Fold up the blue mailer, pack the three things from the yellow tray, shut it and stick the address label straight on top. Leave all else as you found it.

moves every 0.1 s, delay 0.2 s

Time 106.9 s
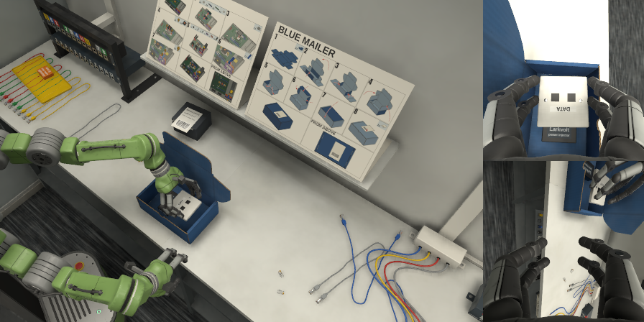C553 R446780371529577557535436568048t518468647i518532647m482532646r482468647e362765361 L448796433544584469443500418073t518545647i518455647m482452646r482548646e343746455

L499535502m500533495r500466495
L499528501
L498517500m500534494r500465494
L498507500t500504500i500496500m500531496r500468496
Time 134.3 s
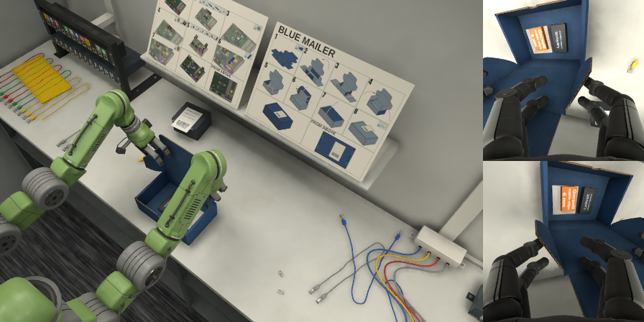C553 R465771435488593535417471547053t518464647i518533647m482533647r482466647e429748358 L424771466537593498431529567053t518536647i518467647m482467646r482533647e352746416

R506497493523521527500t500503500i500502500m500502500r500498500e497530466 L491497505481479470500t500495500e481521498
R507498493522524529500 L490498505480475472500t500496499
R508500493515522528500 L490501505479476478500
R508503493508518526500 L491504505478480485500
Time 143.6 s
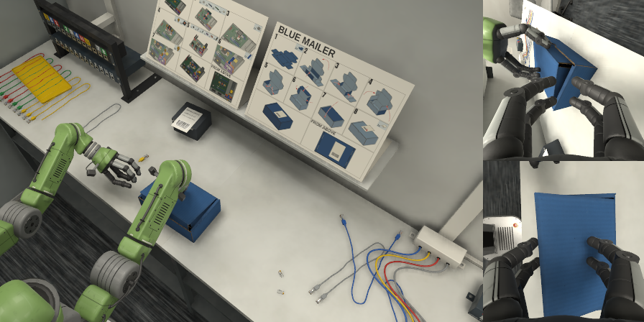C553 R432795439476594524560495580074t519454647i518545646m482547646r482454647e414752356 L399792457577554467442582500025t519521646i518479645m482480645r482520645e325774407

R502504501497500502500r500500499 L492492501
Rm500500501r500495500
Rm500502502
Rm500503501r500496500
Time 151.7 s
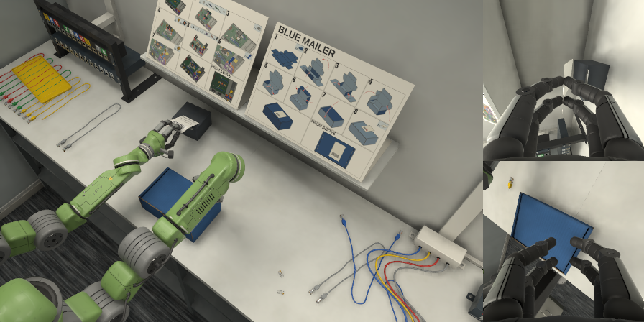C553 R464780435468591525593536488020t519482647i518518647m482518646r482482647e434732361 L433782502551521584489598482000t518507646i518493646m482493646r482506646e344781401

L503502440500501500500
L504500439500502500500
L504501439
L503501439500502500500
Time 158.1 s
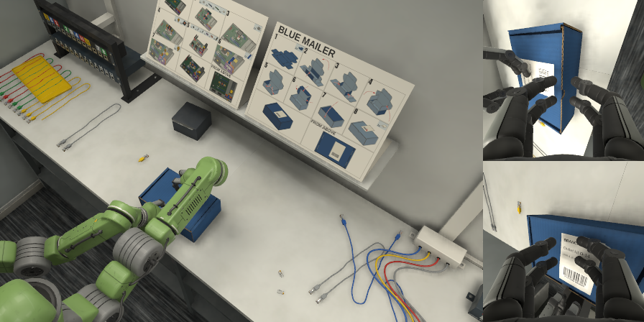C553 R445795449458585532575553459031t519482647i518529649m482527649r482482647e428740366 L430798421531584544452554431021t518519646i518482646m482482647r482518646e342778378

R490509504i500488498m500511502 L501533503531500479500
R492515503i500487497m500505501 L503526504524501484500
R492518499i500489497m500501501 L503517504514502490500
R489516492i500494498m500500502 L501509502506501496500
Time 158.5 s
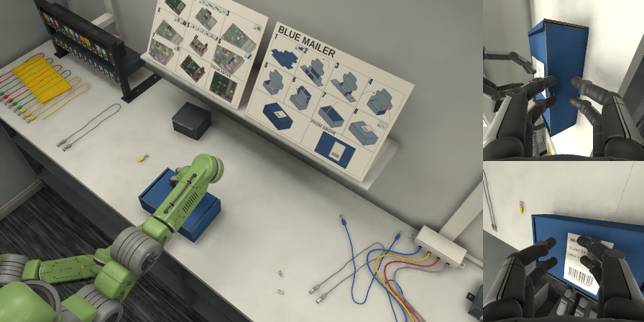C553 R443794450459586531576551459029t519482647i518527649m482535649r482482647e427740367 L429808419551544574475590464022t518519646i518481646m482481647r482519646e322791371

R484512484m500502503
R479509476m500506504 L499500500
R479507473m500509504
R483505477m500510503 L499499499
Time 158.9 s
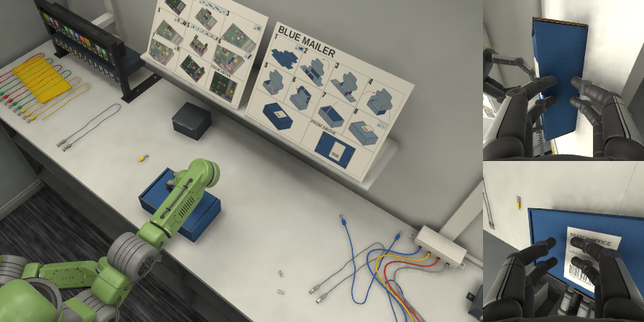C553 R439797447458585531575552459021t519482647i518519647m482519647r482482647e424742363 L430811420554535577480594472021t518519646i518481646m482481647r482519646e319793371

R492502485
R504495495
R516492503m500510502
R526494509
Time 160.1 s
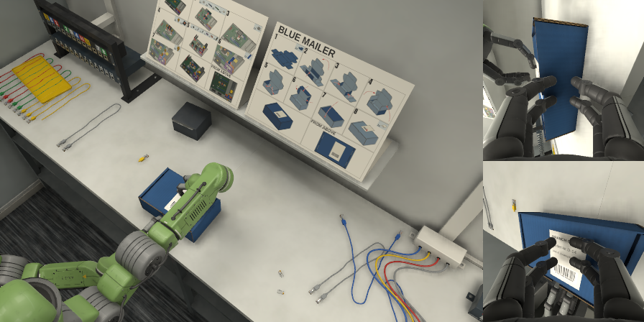C553 R449797445457585531575553460019t519482647i518517646m482517646r482482647e429741363 L430811420554535577480594472021t518519646i518481646m482481646r482519646e319793371

R481503474i500503502m500504502
R484502478m500505502
R491496485i500504501m500506502
R500486492m500506502
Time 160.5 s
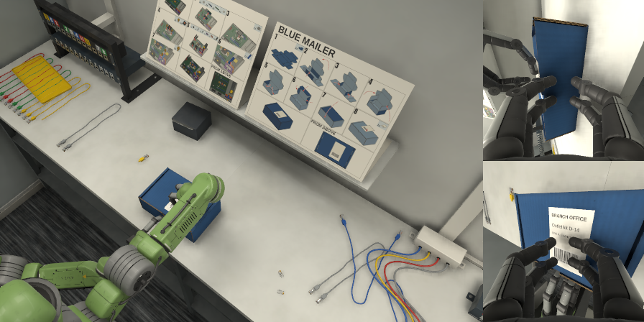C553 R443798436458585532575552460018t519482647i518516646m482515646r482482647e423745355 L430811420554535577480594472021t518519646i518481646m482481646r482519646e319793371

R504481497i500501500m500503501
R503488499i500499500m500499500
Rm500498499
hold
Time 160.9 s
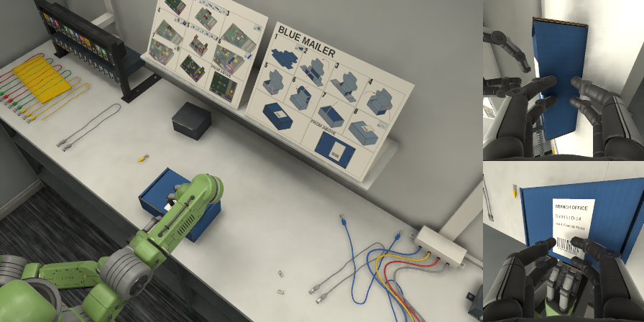C553 R443793433458585532575552460022t519482647i518520647m482520648r482482647e422743352 L430811420554535577480594472021t518519646i518481646m482481646r482519646e319793371

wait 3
L499500500
R499499499
L499500500
hold
hold
R512492491501493496500t500498500i500502500m500502500r500498500e506504502 L497490497491500506500
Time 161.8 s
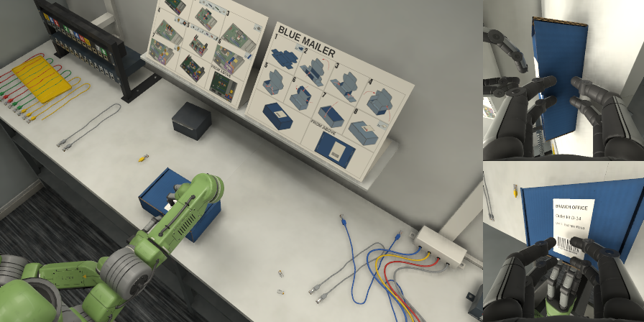C553 R443793433457585531575553460020t519482647i518518647m482518647r482482647e422743352 L430811420554535577480594472021t518519646i518481646m482481646r482519646e319793371

R525485483503485491500t500493500i500507500m500508500r500493500e512506502 L494478496482500512500e514489502
R531483480504482489500t500487500i500513500m500513500r500487500 L490466502474500517500
R531485479503482489500t500485500i500516500m500516500r500484500e514501502 L485460512470500521500t500503500i500497500m500497500r500503500e521489504
R531482480503482489500r500488500e514498502 L480457523474503519500t500509500i500491500m500491500r500509500e537467520
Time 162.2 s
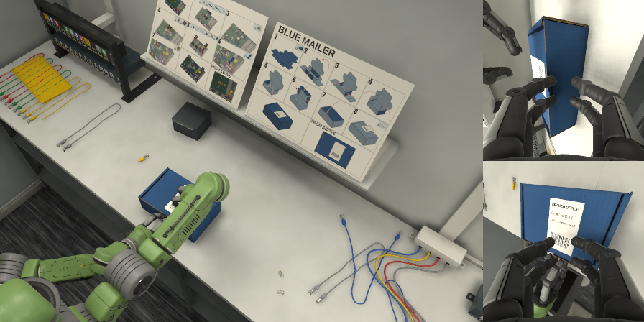C553 R450789428461587528584547472028t519478647i518522647m482522647r482478647e424744352 L428806420548553570470585456022t518519646i518481646m482481646r482519646e321791371

R530483480503481489500 L475460535479505516500t500514500i500486500m500486500r500514500
R529483480503481489500 L469464550483506512500t500514500i500486500m500486500r500514500
R527485481502484489500m500501500 L464469563487506510500m500490500
R516489488502490493500 L460471577491506508500
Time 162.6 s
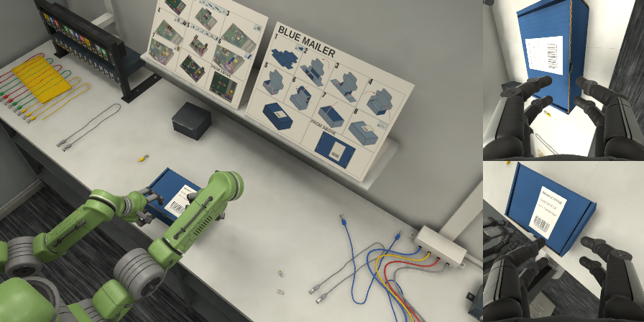C553 R465782419468592523594533500054t519465647i518535647m482535647r482465647e430742352 L418790431534584543449554433041t518529647i518472647m482472647r482528647e335779379

R504496496 L460477579495506505500
L473486551
L489494518
L498499500
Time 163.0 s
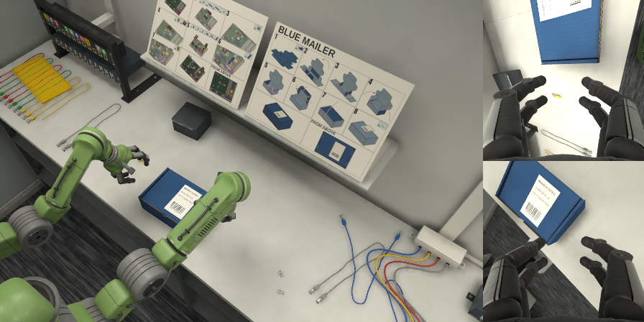C553 R471779415473594521596525512055t519465647i518536647m482535647r482465647e433740351 L403780462528591529438541433054t518535646i518465646m482465647r482535646e339767397

hold
hold
L500500499500500500500
hold
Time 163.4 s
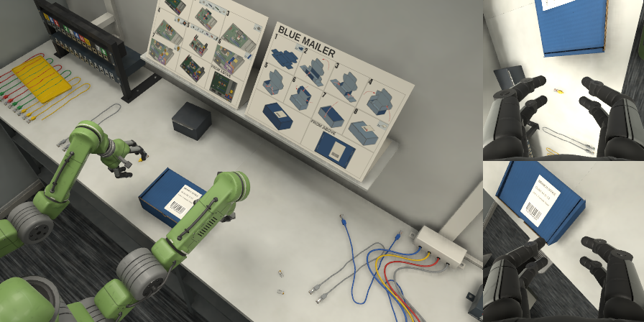C553 R471779415473594521596525512055t519465647i518536647m482535647r482465647e432740351 L401779464528591530438541433054t518535646i518465646m482465647r482535646e339765399

hold
hold
hold
hold
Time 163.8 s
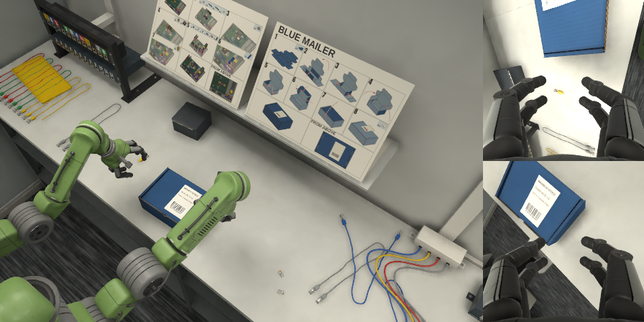C553 R471779415473594521596525512055t519465647i518536647m482535647r482465647e433740351 L402779464528591530438541433054t518535646i518465646m482465647r482535646e339765399

hold
hold
hold
hold
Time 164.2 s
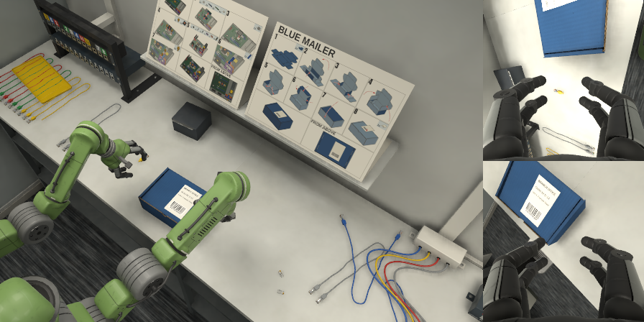C553 R471779415473594521596525512055t519465647i518536647m482535647r482465647e433740351 L402779464528591530438541433054t518535646i518465646m482465647r482535646e339765399

hold
hold
hold
hold
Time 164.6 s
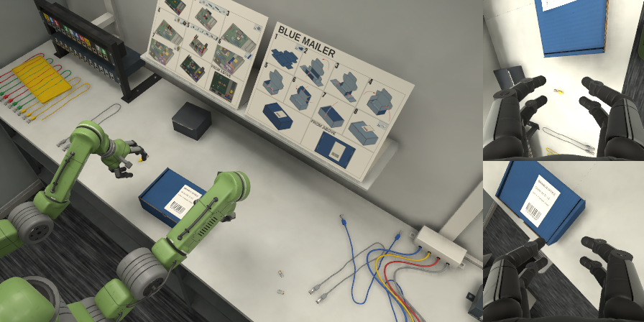C553 R471779415473594521596525512055t519465647i518536647m482535647r482465647e433740351 L402779464528591530438541433054t518535646i518465646m482465647r482535646e339765399

done
